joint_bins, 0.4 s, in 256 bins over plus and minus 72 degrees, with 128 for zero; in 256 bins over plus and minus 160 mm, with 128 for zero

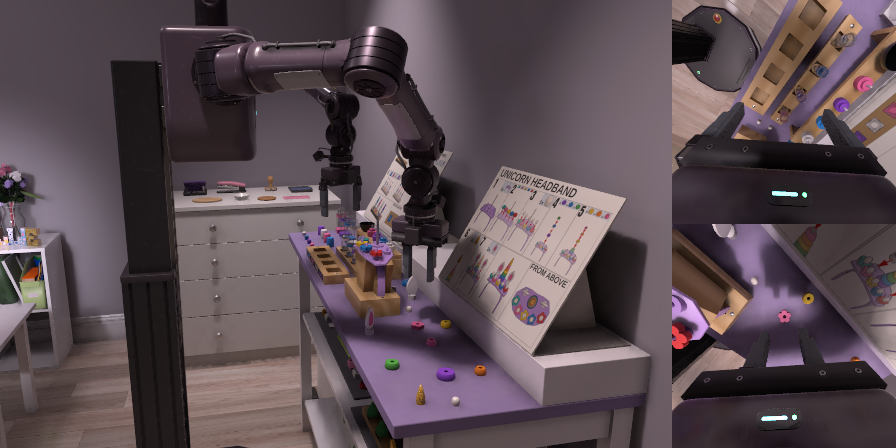R joints 95 43 -124 100 -57 -1 -83, 465 -211 123, 3 4 -100, 75 -66 0, 40. L joints 105 52 -125 121 -66 -3 96, 385 218 182, 0 0 -100, 86 51 0, 110. Torso joints 844. Base. Camera 57 -1337 514, 19 95 -23, 98 -20 -1

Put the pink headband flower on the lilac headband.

112 121 132 113 131 123 150 93 128 128 128 128 128 128 128 255 128 128 128 128
